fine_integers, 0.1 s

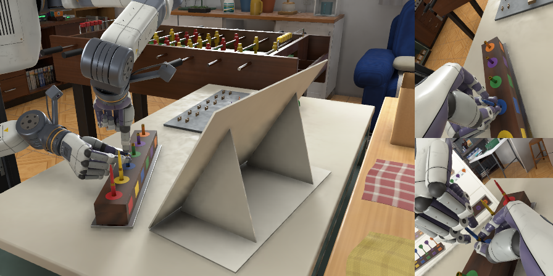R 475 82 73, 61 74 -28, 77 -64 0, 0, tips 15 37 125, 16 56 125, 7 44 64, -10 42 57, -22 41 52. L 479 85 107, 0 0 -100, 79 -62 0, 6, tips 16 -32 125, 16 -61 125, 7 -44 66, -10 -41 59, -22 -40 54. Base. Camera 1098 -397 448, -58 71 -40, 78 63 0
47550,8163,7282,-19638,-9233,-14791,0,1505,3708,12468,1614,5572,12544,667,4423,6435,-1046,4243,5710,-2155,4137,5188,47850,8527,10749,-28241,-13750,-73,576,1556,-3186,12475,1579,-6138,12542,675,-4385,6619,-994,-4125,5873,-2209,-4039,5359,0,0,0

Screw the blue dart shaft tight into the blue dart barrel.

47540,8152,7274,-19639,-9234,-14793,0,1578,4367,12240,1715,4875,12330,661,4424,6425,-1065,4267,5673,-2067,4062,5267,47847,8529,10746,-27807,-14605,-73,488,1476,-3259,12475,1551,-6127,12523,673,-4347,7185,-993,-4003,6382,-2209,-4039,5659,2,-4,0
